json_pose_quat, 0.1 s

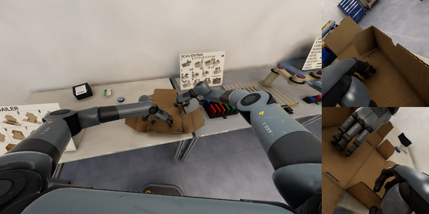R 671 -112 45, 15 0 -99, 0 100 0, 16, tips 18 24 107, 26 69 109, 6 43 74, -13 40 67. L 521 26 20, 3 7 -100, -1 100 7, 96, tips 17 17 119, 30 -110 121, 6 -110 122, -18 -111 119. Base. Head 4 50. Camera 125 6 665, 65 4 -76, 6 -100 0
{"right": {"position": [0.671, -0.112, 0.045], "rotation": [0.073, -0.002, 0.997, 0.000], "gripper": 0.016, "thumb": [0.018, 0.024, 0.107], "index": [0.026, 0.069, 0.109], "middle": [0.006, 0.043, 0.074], "ring": [-0.013, 0.040, 0.067]}, "left": {"position": [0.521, 0.026, 0.020], "rotation": [0.017, -0.006, 0.999, 0.035], "gripper": 0.096, "thumb": [0.017, 0.017, 0.119], "index": [0.030, -0.110, 0.121], "middle": [0.006, -0.110, 0.122], "ring": [-0.018, -0.111, 0.119]}, "base": [0.000, 0.000, 0.000], "head": [0.064, 0.868]}

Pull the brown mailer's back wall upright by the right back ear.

{"right": {"position": [0.673, -0.113, 0.044], "middle": [0.006, 0.044, 0.074]}, "left": {"position": [0.521, 0.027, 0.013], "rotation": [0.012, -0.007, 0.999, 0.049], "thumb": [0.017, 0.018, 0.119], "index": [0.030, -0.111, 0.121], "middle": [0.006, -0.114, 0.122]}, "base": [0.000, 0.000, -0.001]}
